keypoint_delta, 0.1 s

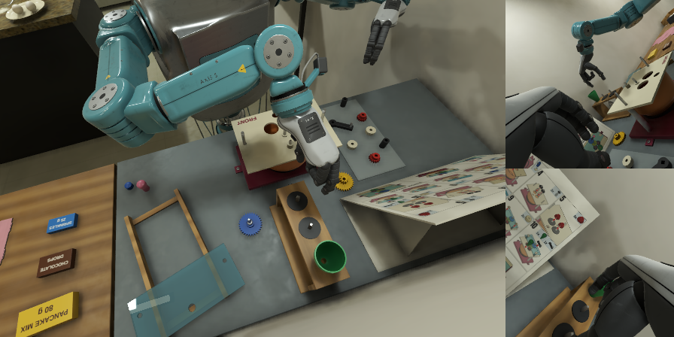R 85 394 209, 3 100 -7, 45 -7 -89, 46, tips 15 4 124, 15 88 125, 6 43 74. L 285 411 567, -20 86 -46, 35 50 79, 28, tips 16 -25 125, 21 -68 125, 4 -69 125. Base. Camera 603, -7 87 49, 100 8 0

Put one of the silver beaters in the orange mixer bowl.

R495510473502498488499502528t500514500i500487500m500500500 L500500500502503504499498497t500500499i500501500m500500500 B500500500
